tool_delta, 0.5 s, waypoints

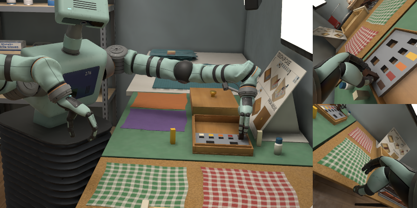R -200 411 1001, 0 100 0, 94 0 -33, 44, tips 13 11 104, 20 67 105, 5 68 105. L 306 488 1260, -1 100 5, 10 -5 99, 12, tips 13 -25 104, 20 -49 105, 5 -49 105. Base. Camera 553, 0 30 95, 100 -1 0

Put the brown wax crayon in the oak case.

R500500500500500500501t500500500i500500500m500500500 L501500512502497500488t501491497i498505498m500505498
